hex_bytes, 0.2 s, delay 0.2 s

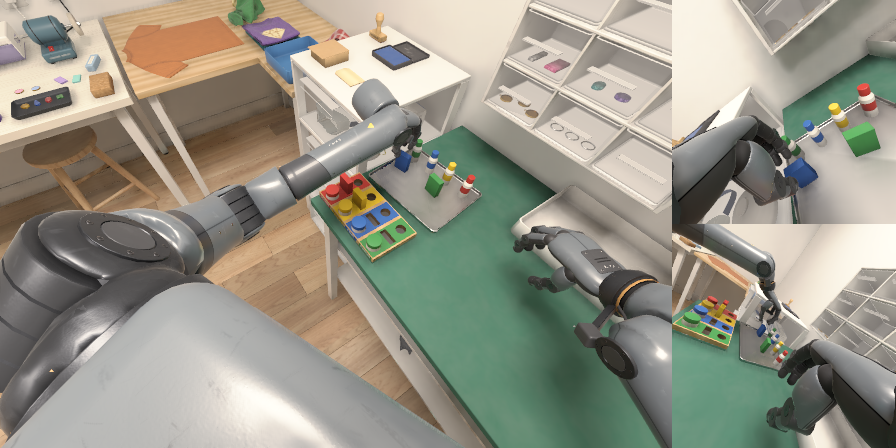R 355 474 233, -5 95 31, -13 -32 94, 44, tips 17 17 124, 26 77 125, 6 77 125, -15 77 121. L 178 520 594, 9 99 8, -71 12 -70, 26, tips 16 -26 124, 25 -68 125, 6 -68 125, -13 -40 66. Base. Camera 610, 0 83 56, 100 0 0

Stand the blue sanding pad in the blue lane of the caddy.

8008008008008008008AA8008008008008008008008008008008008008037E9863800800800BB4800800800800800800800800800800800800800800800
